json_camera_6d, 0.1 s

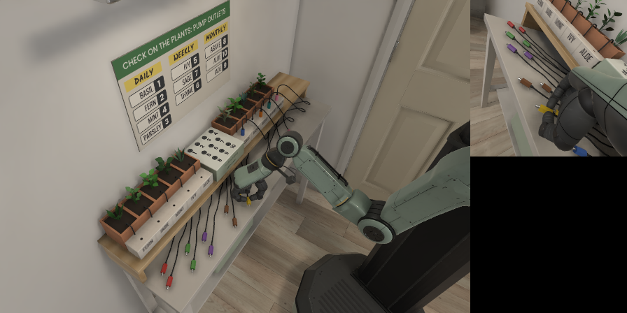R 42 151 1050, -2 74 67, -100 5 -8, 0, tips 22 41 128, 25 67 130, 8 53 83, -13 49 74. Base. Camera 884, 0 -70 -72
{"arm": {"position": [0.042, 0.151, 1.050], "rotation": [0.094, 0.671, -0.736, -0.995, 0.051, -0.081], "gripper": 0.000, "thumb": [0.022, 0.041, 0.128], "index": [0.025, 0.067, 0.130], "middle": [0.008, 0.053, 0.083], "ring": [-0.013, 0.049, 0.074]}, "base": [0.000, 0.000, 0.000]}

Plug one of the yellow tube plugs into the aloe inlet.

{"arm": {"position": [0.038, 0.129, 1.026], "rotation": [0.118, 0.789, -0.603, -0.991, 0.056, -0.120], "gripper": 0.000, "thumb": [0.023, 0.050, 0.125], "index": [0.027, 0.058, 0.126], "middle": [0.008, 0.053, 0.083], "ring": [-0.013, 0.049, 0.073]}, "base": [0.000, 0.000, 0.000]}
